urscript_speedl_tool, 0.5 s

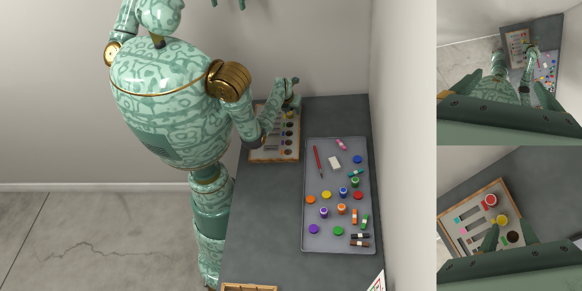R 32 1319 1379, 12 95 29, 91 1 -42, 44. L -138 752 1386, 0 100 0, 84 0 -54, 110. Base. Camera 1390, -17 72 68, 97 23 0

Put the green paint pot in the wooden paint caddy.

speedl(in_tool([-0.145, 0.193, -0.072, -0.04, -0.09, 0.16]), a=5) # right
rq_move(152) # right
speedl(in_tool([0.000, 0.000, 0.000, 0.00, 0.00, 0.00]), a=5) # left
rq_move(0) # left
set_base([0.000, 0.000, 0.000])
